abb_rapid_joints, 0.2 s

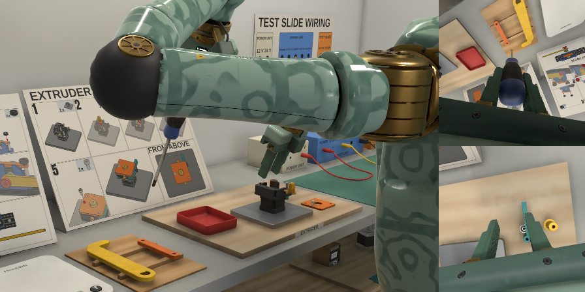R joints 90 39 -92 101 -145 87 38, 574 -168 78, 39 1 -92, 6 -100 1, 40. L joints 101 62 -60 131 -139 132 161, 425 261 291, 38 0 -92, 56 79 24, 29. Torso joints 288. Base. Camera -304 951 450, 66 -71 -22, -73 -69 4
T_ROB_R: MoveAbsJ [90.3,38.6,-91.9,101.2,-145.1,87.3,38.3], vmax, fine, tool0;
T_ROB_R: g_MoveTo 39.6;
T_ROB_L: MoveAbsJ [100.8,62.1,-60.4,131.5,-138.9,132.2,160.7], vmax, fine, tool0;
T_ROB_L: g_MoveTo 28.9;
Set_torso [288.1];
Set_base [0.0,0.0,0.0];

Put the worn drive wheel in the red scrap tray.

T_ROB_R: MoveAbsJ [93.4,37.7,-91.8,107.8,-144.7,91.5,38.7], vmax, fine, tool0;
T_ROB_L: g_MoveTo 0.0;
Set_base [0.1,-0.1,0.0];
